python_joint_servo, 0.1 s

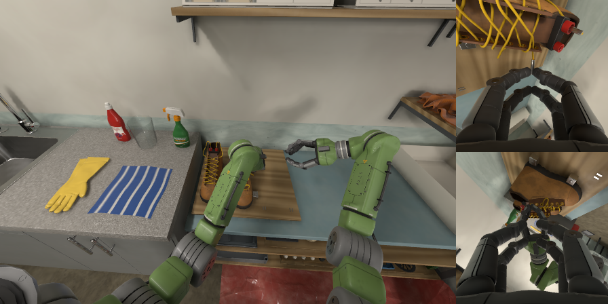R joints 25 22 38 66 125 -144 -132, 604 -199 276, 30 81 -50, -83 -4 -56, 14, tips 18 -15 146, 18 15 147, -18 15 147, -18 -15 146. L joints -28 19 29 81 29 -100 -118, 653 -90 198, 64 -31 -70, 76 19 62, 1, tips 18 8 147, 18 -9 147, -18 -6 147, -18 5 147. Torso joints 668. Base. Camera 116 13 723, 74 4 -67, 6 -100 0
right.servo_j([0.441, 0.389, 0.671, 1.148, 2.179, -2.516, -2.306])
right.gripper.move(0.014)
right.move_thumb(0.018, -0.015, 0.146)
right.move_index(0.018, 0.015, 0.147)
right.move_middle(-0.018, 0.015, 0.147)
right.move_ring(-0.018, -0.015, 0.146)
left.servo_j([-0.485, 0.330, 0.507, 1.415, 0.511, -1.754, -2.052])
left.gripper.move(0.001)
left.move_thumb(0.018, 0.008, 0.147)
left.move_index(0.018, -0.009, 0.147)
left.move_middle(-0.018, -0.006, 0.147)
left.move_ring(-0.018, 0.005, 0.147)
torso.move(0.668)
base.move(0.000, 0.000, 0.000)

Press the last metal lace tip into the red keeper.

right.gripper.move(0.015)
left.servo_j([-0.414, 0.295, 0.548, 1.442, 0.708, -1.772, -2.021])
left.gripper.move(0.000)
left.move_thumb(0.018, 0.000, 0.144)
left.move_index(0.018, 0.002, 0.142)
left.move_middle(-0.018, 0.007, 0.142)
left.move_ring(-0.018, -0.006, 0.141)
